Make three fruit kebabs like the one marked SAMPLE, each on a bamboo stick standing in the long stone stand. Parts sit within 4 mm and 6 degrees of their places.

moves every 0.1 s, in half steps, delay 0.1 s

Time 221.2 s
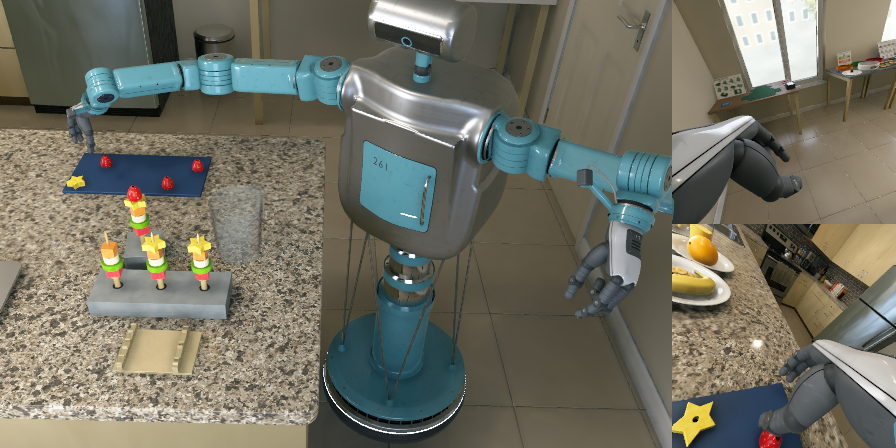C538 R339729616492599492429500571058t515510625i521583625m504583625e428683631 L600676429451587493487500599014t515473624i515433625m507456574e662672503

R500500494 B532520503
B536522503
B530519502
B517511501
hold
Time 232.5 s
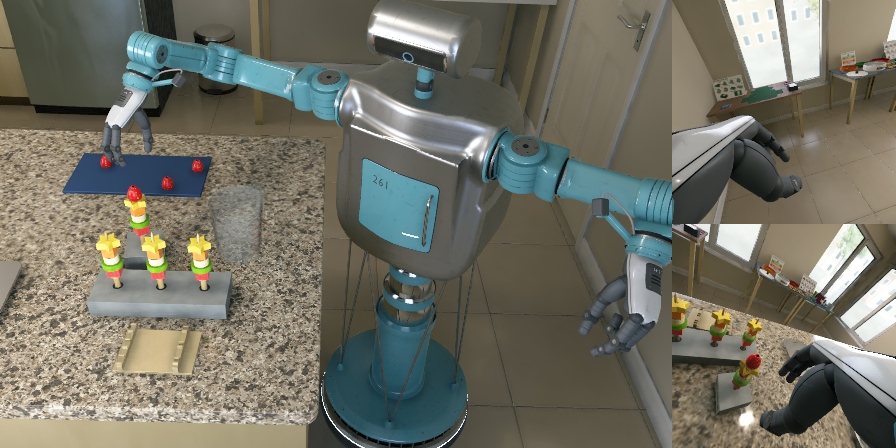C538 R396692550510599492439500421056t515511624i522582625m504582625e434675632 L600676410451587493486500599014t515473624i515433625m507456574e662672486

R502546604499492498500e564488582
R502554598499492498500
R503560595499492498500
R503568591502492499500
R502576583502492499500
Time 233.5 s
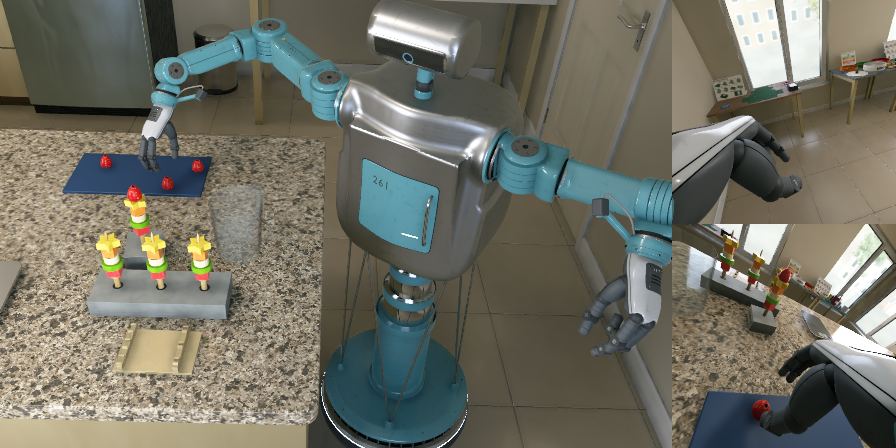C538 R398727594512599492450500413056t515511624i522582625m504582625e460672660 L600676410451587493486500599014t515473624i515433625m507456574e662672485

R501522502
hold
hold
R500500500
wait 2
R499512496t500506500i499495500m500495500
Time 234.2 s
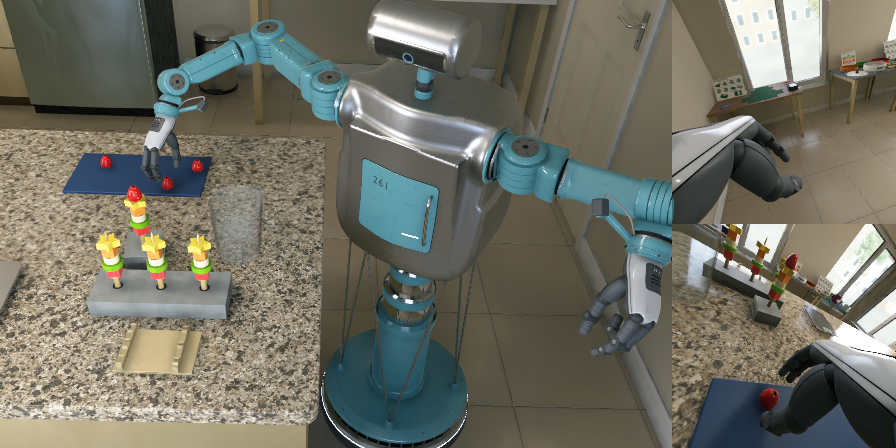C538 R398734595512599493450500413056t515511624i522582625m504582625e460673660 L600676410451587493486500599014t515473624i515433625m507456574e662672485

R497524493
R497532493i500495500m500495500
R499534496t500504500i500495500m500495500
R500528500t500504500i500495500m500495500
R500520500i500495500m500495500
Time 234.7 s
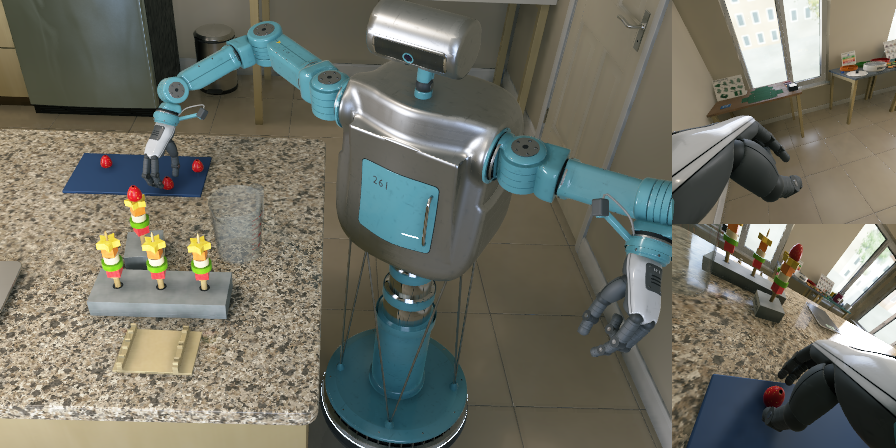C538 R397740594512599493450500413044t515517624i521576625m504576625e458674659 L600676410451587493486500599014t515473624i515433625m507456574e662672485

Rt500504500i500495500m500495500
Rt500504500i500495500m500495500
Rt500504500i500495500m500495500
Rt500504500i500495500m500495500
Rt500504500i500495500m500495500
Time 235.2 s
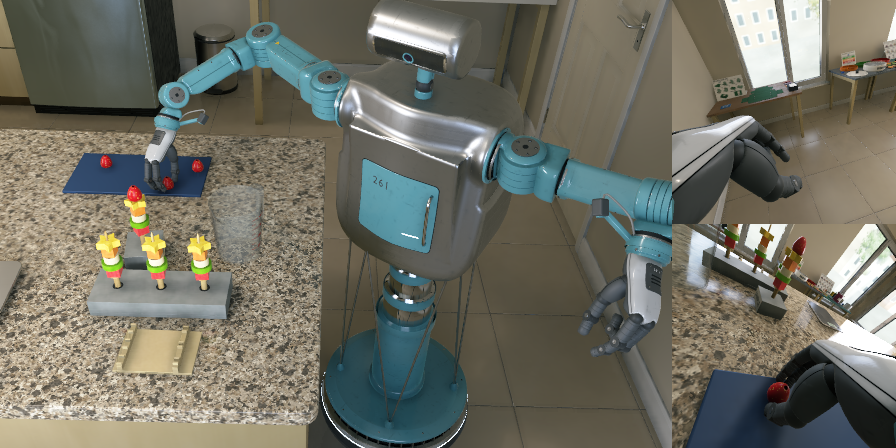C538 R397742593512599493450500413031t515523624i521568625m504569625e457674658 L600676410451587493486500599014t515473624i515433625m507456574e662672485

Rt500505500i500495500m500495500
Rt500499500i500499500m500495500
Rt500504499i500498499m500499499
Rt501508498i500496498m500499499
Rt500508498m500501499
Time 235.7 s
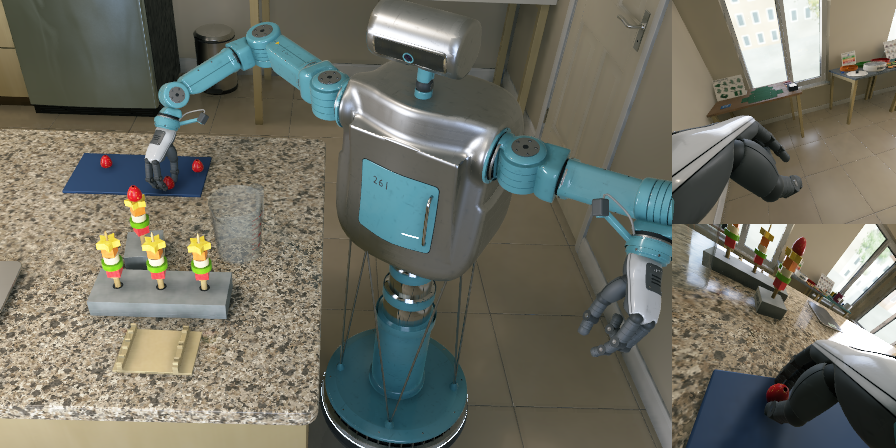C538 R397742593512599493450500413025t515524625i521564626m504563626e457674658 L600676410451587493486500599014t515473624i515433625m507456574e662672485

Rt500506499i500497499m500499499
R500488500m500498499
R500464500
R499434496
R499410487e506496504
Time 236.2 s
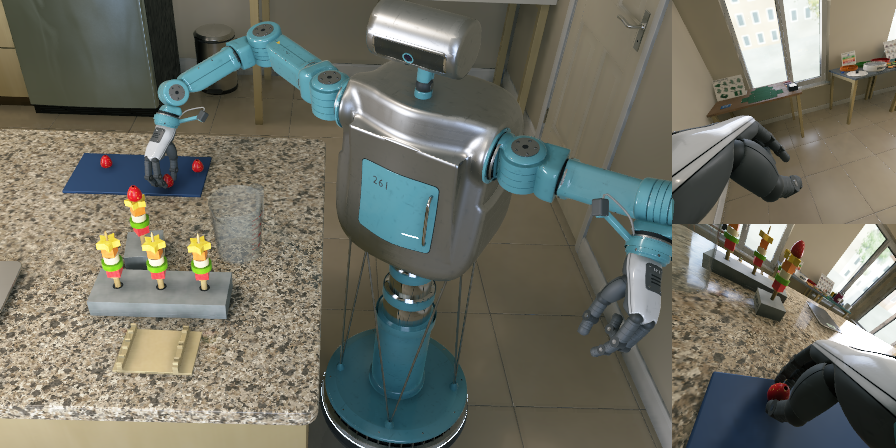C538 R397739594512599493450500413023t515526624i521564625m504565625e458674659 L600676410451587493486500599014t515473624i515433625m507456574e662672485

R501400474e497494497
R499402458
R497410443
R496416429
R497426420
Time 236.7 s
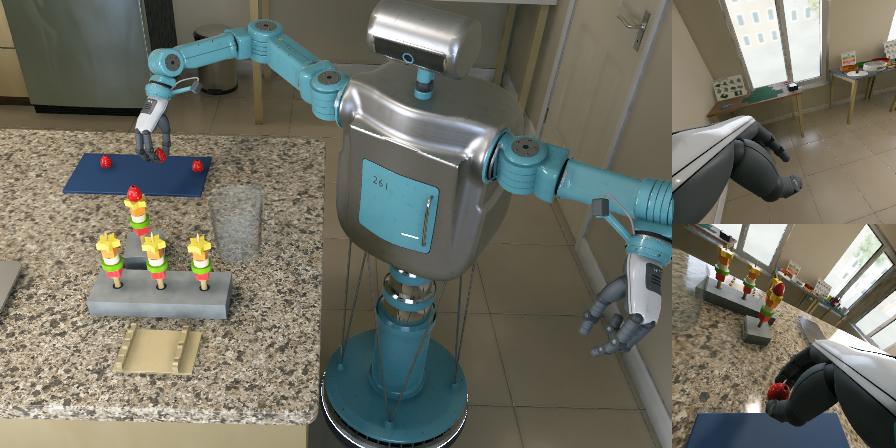C538 R397715585512599493450500413023t515526624i521564625m504565625e455671657 L600676410451587493486500599014t515473624i515433625m507456574e662672485

R496434412
R496442407
R496450403
R495458399
R494462397
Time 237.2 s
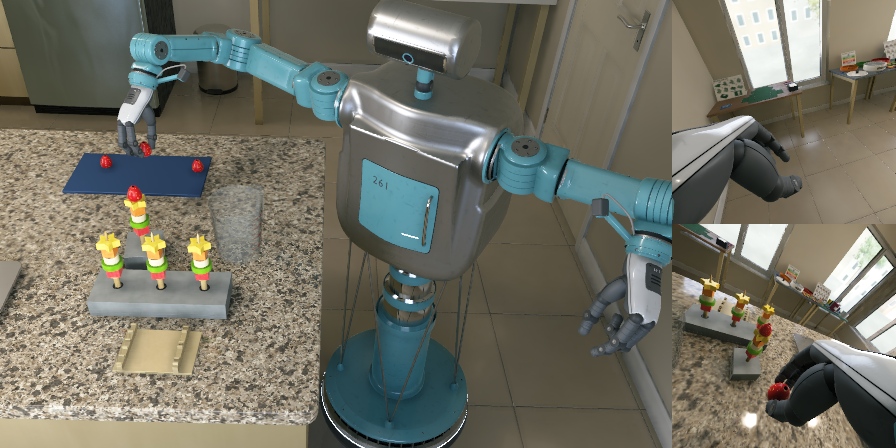C538 R396698562512599493450500413023t515526624i521564625m504565625e441673642 L600676410451587493486500599014t515473624i515433625m507456574e662672485

R495468394
R497472392e458508396
R497478392i500496500e466496395
R497482392
R494488391500500500500t500506499m500497500
